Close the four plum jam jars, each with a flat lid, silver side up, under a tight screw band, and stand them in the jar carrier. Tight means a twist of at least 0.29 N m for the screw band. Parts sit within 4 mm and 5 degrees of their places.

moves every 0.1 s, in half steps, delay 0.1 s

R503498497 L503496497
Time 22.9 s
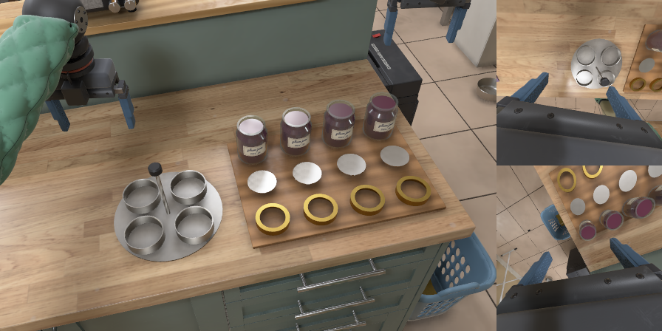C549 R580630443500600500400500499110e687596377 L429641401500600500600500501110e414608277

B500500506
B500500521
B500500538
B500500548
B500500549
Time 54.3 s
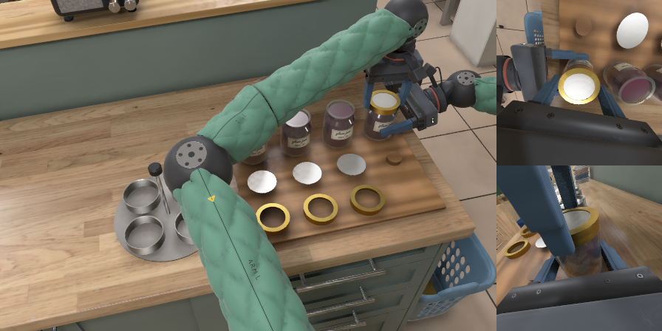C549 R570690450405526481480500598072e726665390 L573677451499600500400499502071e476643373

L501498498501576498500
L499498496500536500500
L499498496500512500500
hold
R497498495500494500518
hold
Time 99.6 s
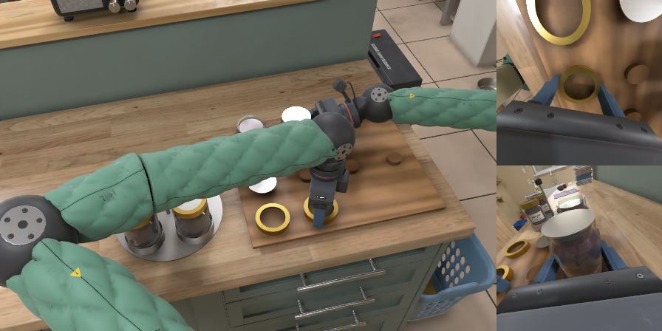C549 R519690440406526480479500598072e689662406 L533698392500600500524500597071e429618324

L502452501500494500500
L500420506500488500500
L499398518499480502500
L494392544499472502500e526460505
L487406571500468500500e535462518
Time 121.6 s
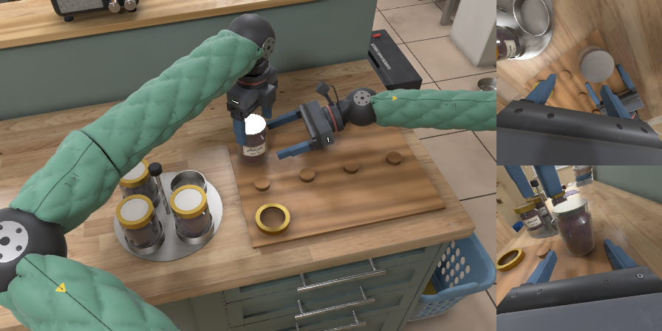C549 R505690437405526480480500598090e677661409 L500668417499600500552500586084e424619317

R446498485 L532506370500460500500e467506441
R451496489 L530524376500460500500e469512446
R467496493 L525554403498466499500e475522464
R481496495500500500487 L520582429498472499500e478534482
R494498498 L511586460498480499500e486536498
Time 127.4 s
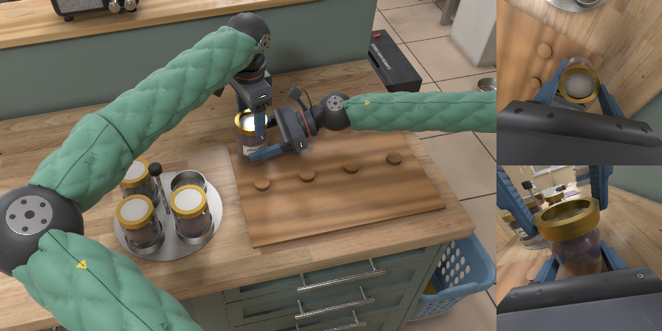C549 R493691434405526480480500598072e667660410 L497675435499600499455500589071e432616327

L502502499501546498500e502516515
L502502499500590500500
L502502499500612500500e499532520
L502502499500614500500
L502502499500618500500e499532518
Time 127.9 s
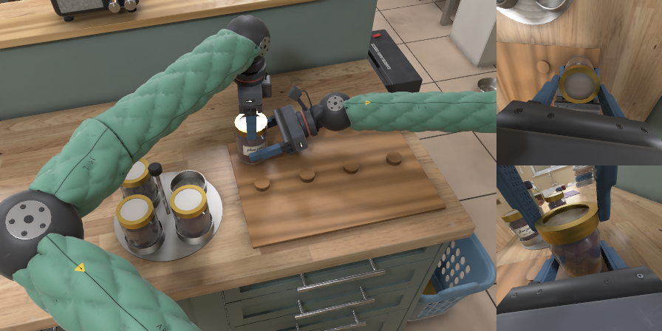C549 R493691434405526480480500598072e667660410 L497675435500600500517501599071e430621327

L502502499500618500500
L502502499500614500500e502528517
L502502499500616500500
L502502499500616500500e502528517
L502502499498616499500
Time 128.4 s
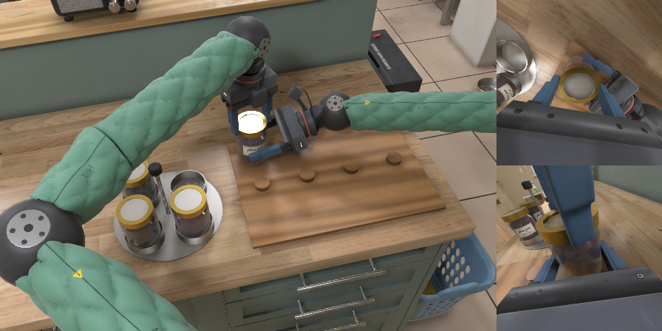C549 R493691434405526480480500598072e667660410 L497676435499600500590501543071e429625328

L502502499498614499500e503526518
L502502499500614500500
L502502499500612500500e503526518
L502502499500612500500
L502502499500610500500e503526518
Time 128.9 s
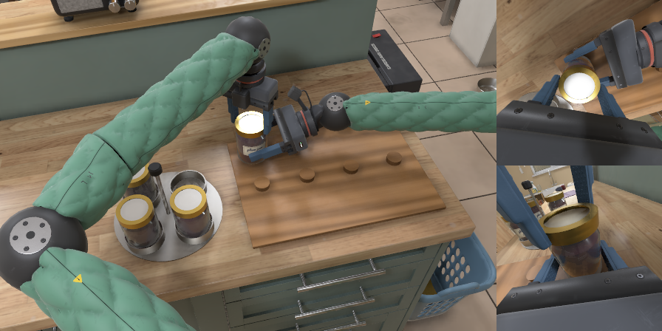C549 R493691434405526480480500598072e667660410 L497676435499600500583500444071e428630329

L502502499500610500500e504522516
L502502499498610499500
L502502499498610499500e504524516
L502502499498610499500
L502502499500610500500e505520514
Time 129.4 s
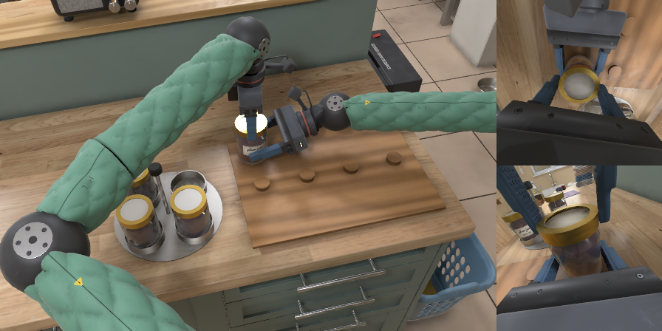C549 R493691434405526480480501598072e667660410 L497676435499600500496500400071e427634330

L502502499500610500500
L502502499500610500500e506520516
L502502499498612499500
L502502499500610500500e506520516
L502502499500610500500
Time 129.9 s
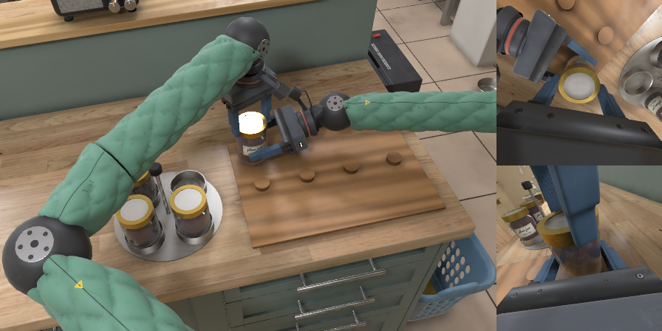C549 R493691434405526480480500598072e667660410 L497676435500600500413500450071e427638331

L502502499500602500510e506516514
L502502499500562500500
hold
L502502499500504500500
hold
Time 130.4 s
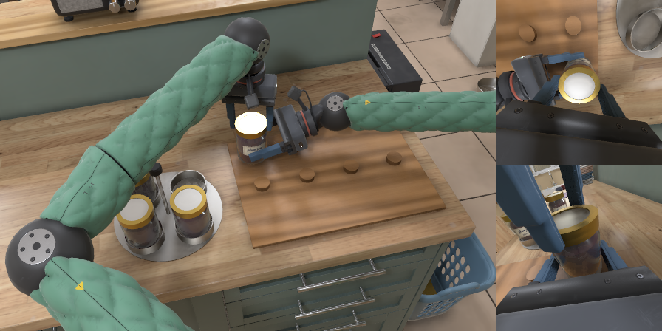C549 R493691434405526480480500598072e667660410 L497676435500600500401500515074e427640332

L502498499
L503494497500490500500
L503494497500450500500
L502494499502412501500e506498508
L502494499501396502500
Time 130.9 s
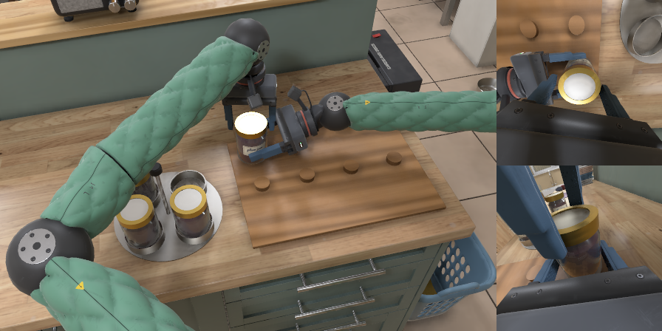C549 R493691434405526480480500598072e667660410 L497677435500600500400500491081e427640331

L503494497499392502500e508492508
L503496497500392500500
L502496499500392500500e508492508
L502498499500390500500
L502496499500390500500e510490509
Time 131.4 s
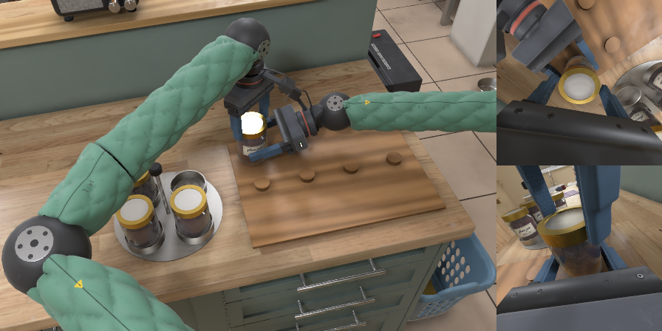C549 R493691434405526480480500598072e667660410 L497677435500600500445500417081e427637331

L502496499500392500500
L502496499500388500500e510490509
L502496499500386500500
L503496497499386502500e510488509
L503496497499386502500
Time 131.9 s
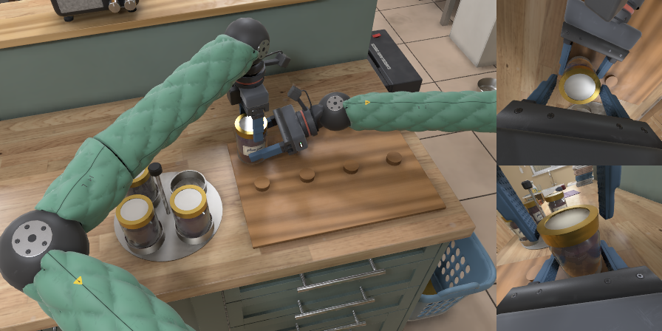C549 R493691434405526480480500598072e667660410 L497677435500600500553500415081e428632330

L502494499500388500500e510488509
L502498499500396500479
L502496499500434500500
L502496499500476500500
hold
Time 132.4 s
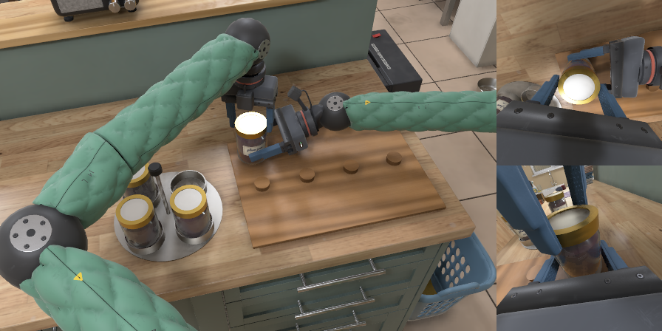C549 R494691434406526480480500598072e667660410 L497677435500600499598500479071e428629329

L502496499502508501500
L503496497502548501500e505510512
L503496497500590500500
L502498499500610500500e505522518
L502498499500612500500
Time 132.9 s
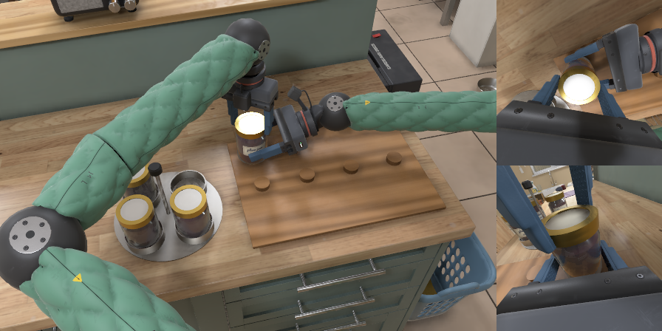C549 R493691434405526480480500598072e667660410 L497677435500600500586500449071e428630329

L502498499500614500500e504522516
L502498499500612500500
L502498499500612500500e504524516
L502498499500608500500
L501498498500608500500e505518514
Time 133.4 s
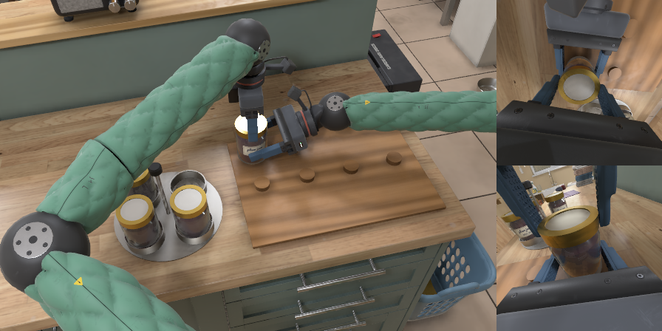C549 R493691434405526480480501598072e667660410 L497677435500600500499500400071e427635330

L502498499500608500500
L502498499500608500500e506516514
L502498501500608500500
L502498501500608500500e506522516
L502498499500608500500
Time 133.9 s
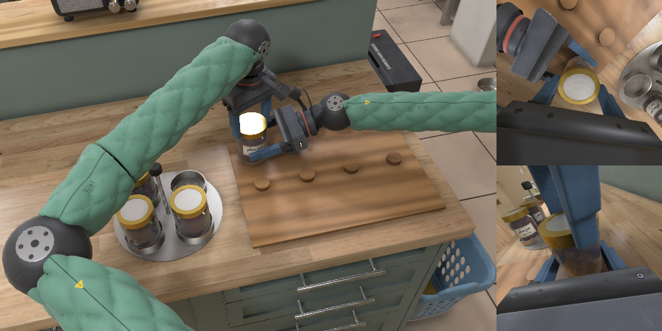C549 R493691434405526480480501598072e667660410 L497677435500600499415499447071e427638331

L502498499500604500500e505514512
L502498499500572500500
hold
L502498499500512500500
hold
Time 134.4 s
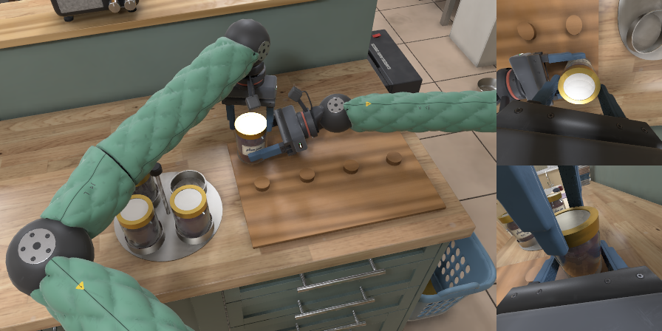C549 R493691435405526483482500598072e667659410 L497677435499600500401499513071e427640332

L503496497
R503496497500494500518
hold
hold
hold
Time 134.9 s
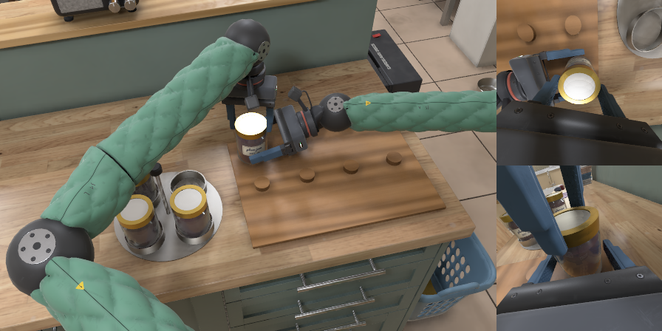C549 R494691434405526481481500598090e667659410 L497677435500600500401500515071e427640332

L502494499
L502480499500498500500
L502458499
L498426493502494501500
L485402486502492501500e507470498
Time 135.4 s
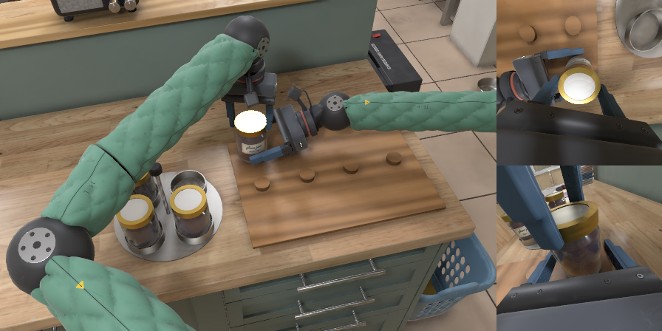C549 R493691435406526480479500598090e667660410 L497674435500600499401500515071e427639332

L454418464500488500500e487476472
L421448441500482500500e464498444
L397476428500480500500e448516424
L394488425500480500500e451520422
L401502429500480500500e455526423
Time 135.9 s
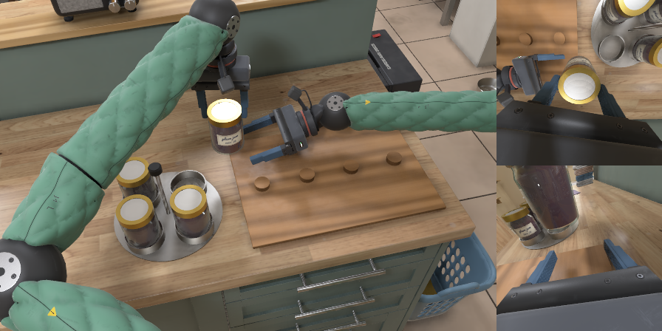C549 R493690434406526480479500598090e666660410 L481659424500600500400500502071e419635318

L410512434500482500500e460530427
L437532451499484502500e471534448
L471548476499488502500e486528477
L495544495498492499500e495520496
R502498499 L502524499500496500500
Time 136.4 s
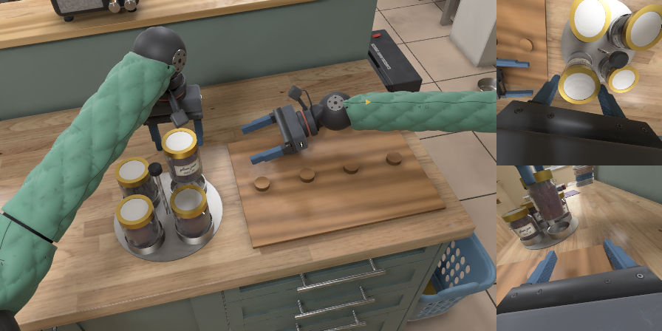C549 R494690434406526480480500598090e667660410 L461666411499600500401499486071e409642300

L502504499
hold
L503492497
hold
L502494499
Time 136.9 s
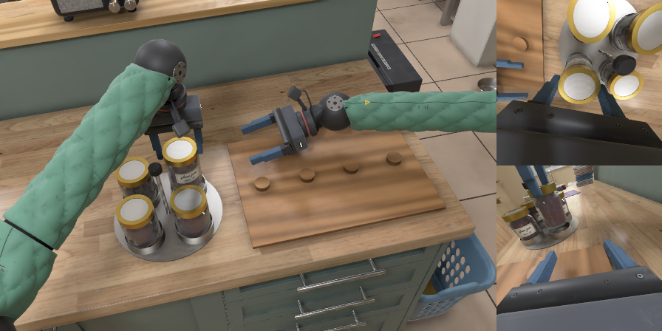C549 R493690434406526480479500598090e667660410 L461670410499600500401499485071e408643299

L502496499
L502504499
L504512499
L504520499
L502524499
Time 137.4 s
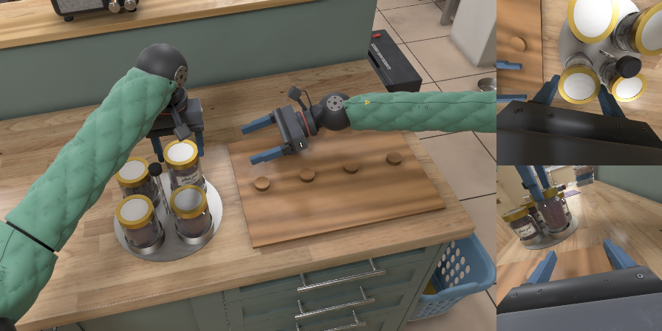C549 R493691434406526480479500598090e667660410 L461673411499600500401499485071e408644299

L502522499
L503516497
L503508497
L502504499500500500513
hold
